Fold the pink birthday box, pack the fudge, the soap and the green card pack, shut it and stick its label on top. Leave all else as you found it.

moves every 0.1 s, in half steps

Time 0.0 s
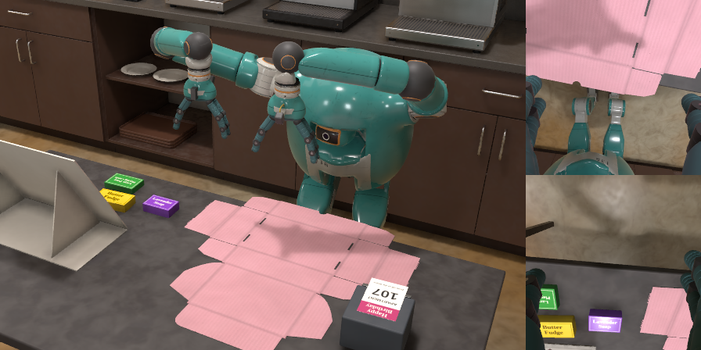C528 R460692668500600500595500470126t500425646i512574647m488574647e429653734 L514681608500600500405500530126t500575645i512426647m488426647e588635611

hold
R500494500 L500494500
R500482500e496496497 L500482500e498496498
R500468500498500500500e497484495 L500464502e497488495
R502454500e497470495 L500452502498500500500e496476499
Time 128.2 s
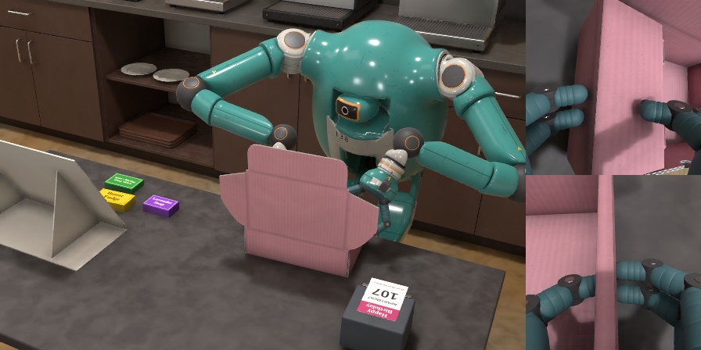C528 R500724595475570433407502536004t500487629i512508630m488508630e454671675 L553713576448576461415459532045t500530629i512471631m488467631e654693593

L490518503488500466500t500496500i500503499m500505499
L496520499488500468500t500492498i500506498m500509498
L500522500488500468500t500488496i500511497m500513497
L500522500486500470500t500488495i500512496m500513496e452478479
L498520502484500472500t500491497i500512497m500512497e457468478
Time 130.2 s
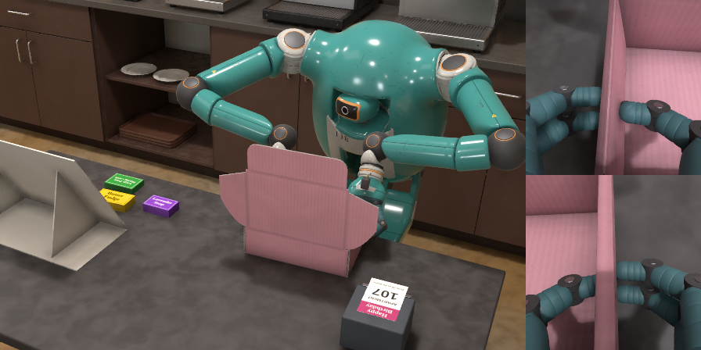C528 R499724595475570433407502536004t500487629i512508630m488508630e454671676 L556720574474570434407499536012t500513626i512485628m488484628e636663578

hold
Lt500490495i500508498m500509498
hold
hold
hold
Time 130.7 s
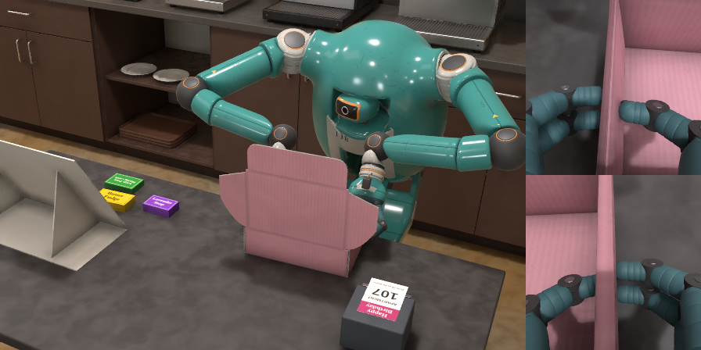C528 R499724595475570433407502536004t500487629i512508630m488508630e454671676 L556720574473570434407499536011t500513626i512485629m488485629e637663578

Rt500509496i500491495m500491495 L500516498t500489494m500509497
Rt500503498i500497498m500497498 L500522498
Rt500499500i500501500m500501500 L500528498
Rt500498500i500502500m500502500 L500534498t500491496i500511495
Rt500497500i500503500m500503500 L502536498504500499500
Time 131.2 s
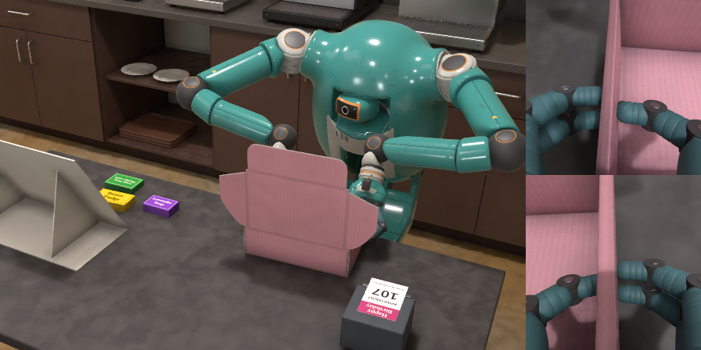C528 R500724595475570433407502536008t500486629i512510631m488510631e454671676 L556722574473569433407498536009t500510625i512485629m488485629e636664579

Rt500496500i500504500m500504500 L502534500
Rt500488500i500512499m500512499 L500532500
Rt500486501i500513500m500513500 L500532500
Rt500487501i500509500m500509500 L500526502
Rt500492500 L500522502i500509497
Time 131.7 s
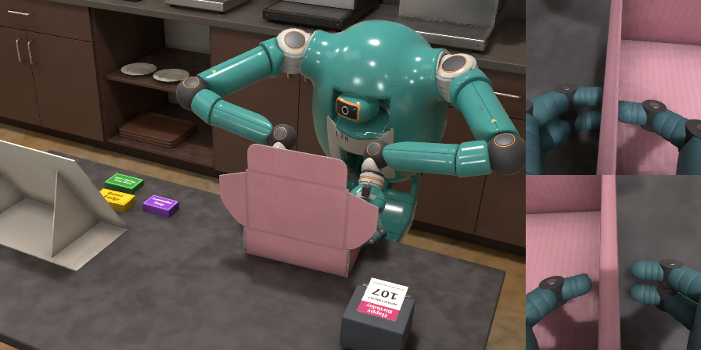C528 R500724595476571433407502536035t500471630i512523630m488523630e454671676 L556725573474570433406498535007t500510625i512486628m488486628e637666579

Rt500496500
hold
Rt500501499
R502498498t500503499 L500516502t500495498i500508497m500507497
R502484498t500504499 L498510500t500497499i500506498m500505498
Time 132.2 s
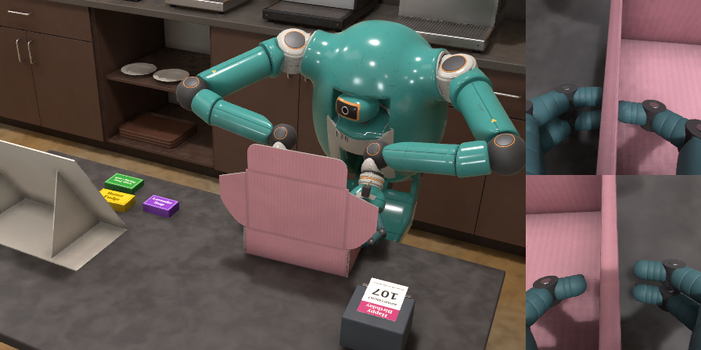C528 R500724595476571434407502536038t500469629i512524630m488524630e454671676 L556725573474570433407498535007t500510625i512486628m488486629e637666579

R505464497502500500500t500501500i500504500m500504500 L498506500t500498500i500505499m500504499
R503446496506500497500t500501500e495456489 L498504500t500499500
R505436497514498488500 Li500504499m500503499
R507432495530496476500 Lt500497499i500505499m500504499
R516434488541492469500
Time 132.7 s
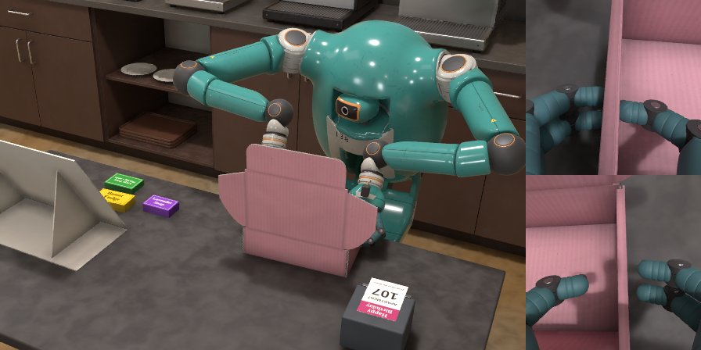C528 R502708595487583445406508534041t500470629i512528631m488528631e452659674 L556725574474570434407498536008t500511626i512487629m488486629e636666579

R540442471543482465500 Li500504499
R564452458541474463500 Lt500497499m500503499
R577458452539468463500
R583462451537468463500
R585470451533470466500
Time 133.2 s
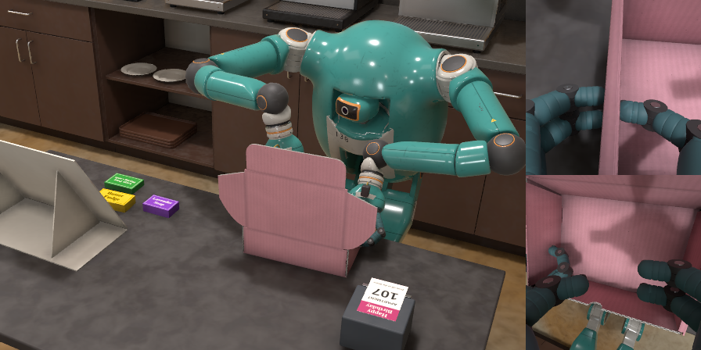C528 R522695584527594480406530516041t500470629i512528631m488528631e462652658 L556725574474570434407498536008t500511627i512487629m488486629e636666579

R587478453526474473500
R590494460515482482500
R594506464508488489500
R596512465503492492500
R596512465501492494500
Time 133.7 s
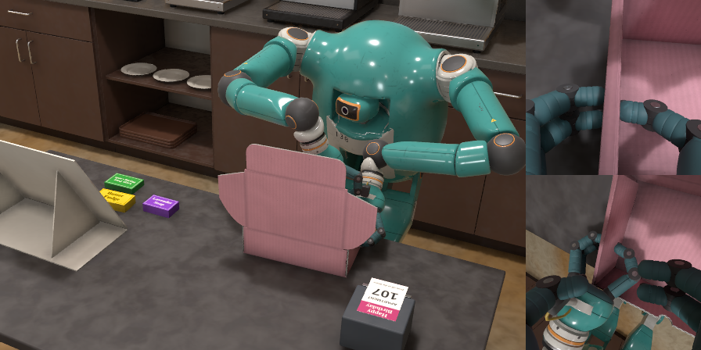C528 R548695574542591496410542506041t500470629i512528631m488528631e484653641 L556725574474570434407498536008t500511627i512487629m488486629e636666579

R595514467499492494500
R585518471501492494500
R557528480
R532536488500498498500
R513536496
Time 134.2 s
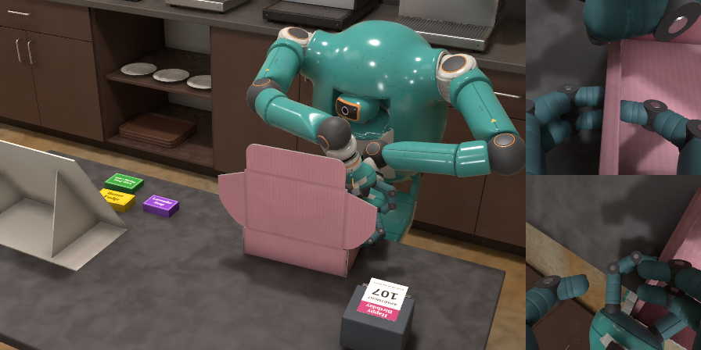C528 R564702568545589499411545502041t500470629i512528631m488528631e502656634 L556725573474570434407498536008t500511627i512487629m488486629e636666579

R502528498498500500500
R498516500
hold
hold
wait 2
R500508498
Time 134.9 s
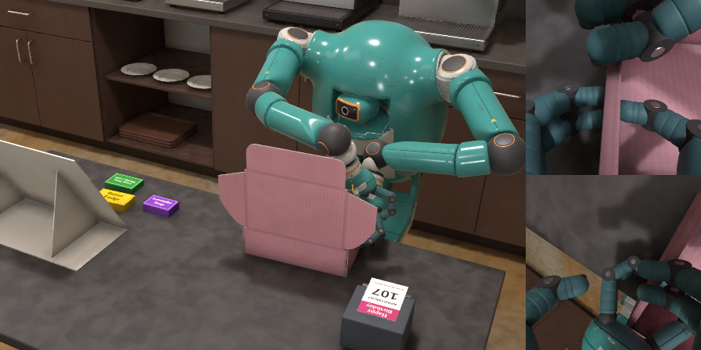C528 R564704568545589498411545502041t500470629i512528631m488528631e502658634 L556725573474570434407498536008t500511627i512487629m488486629e636666579

R500516498
R500518500
R500520500
R502526500
R502530500502500498500i500502502 Lm500503500
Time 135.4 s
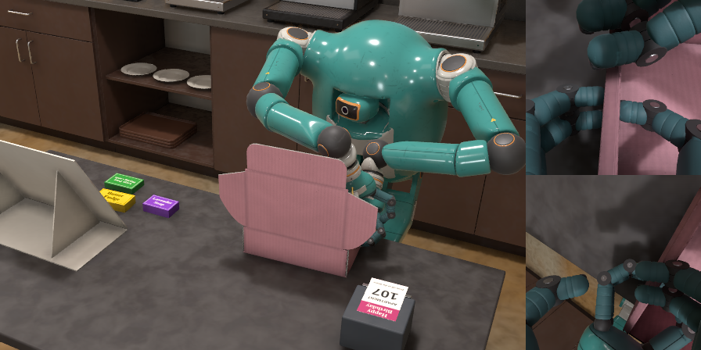C528 R564706568544590498410544502038t500470629i512525628m488525629e502659634 L556725573474570434406499535007t500510627i512487629m488486629e636666579

R504530501i500503503m500503502 Li500504499
Rm500505503 Li500505499
Ri500505505m500506504 Lt500498499m500503499
Ri500506505
Ri500507505m500507504
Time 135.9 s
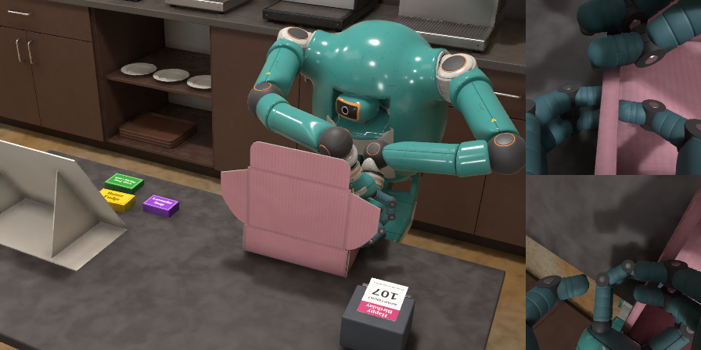C528 R564707568543590498410543502037t500471629i512525629m488525629e503659634 L556725573474570434406499535006t500510627i512487630m488487630e637666579

R502528502i500507505m500507504
R502532502i500507505m500507504
R502536500m500508504
R502540500i500508505 Lt500498499i500503499m500502499
Rm500509505 Lt500499500i500501500m500501500
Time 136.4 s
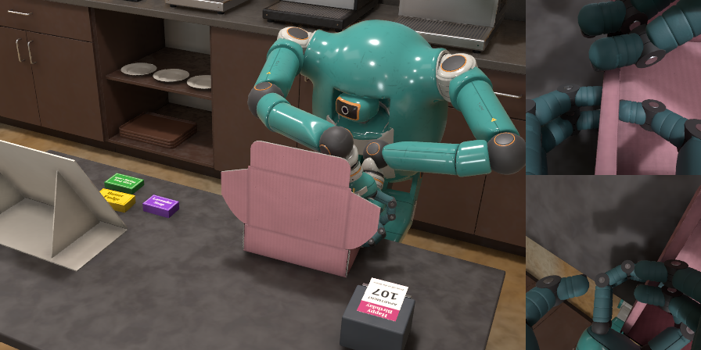C528 R564707568543590497410543502038t500471629i512525630m488525629e503659634 L556725573474570434406499535006t500510627i512487630m488487630e637666579

Ri500509505 Lt500501500i500499500m500499500
Rm500510505 Lt500502500i500498500m500498500
Ri500510505 Lt500504500i500497500m500497500
Rm500511505 Lt500505500i500496500m500496500
Ri500511505 Lt500515502i500488500m500487500
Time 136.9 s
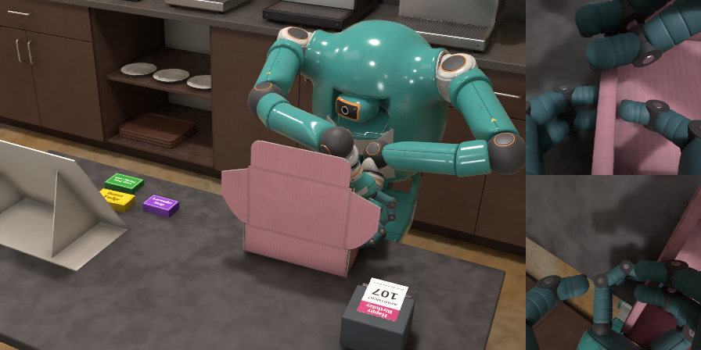C528 R564707568542591497409542502038t500471629i512525630m488525629e503659634 L556725574474570434407498536014t500514627i512483630m488483630e637666579

Rm500512506 Lt500518503m500490500
Ri500512506 Lt500517503i500493500
Rm500513506 Lt500512501
Lt500507501
Ri500512505 Lt500502500
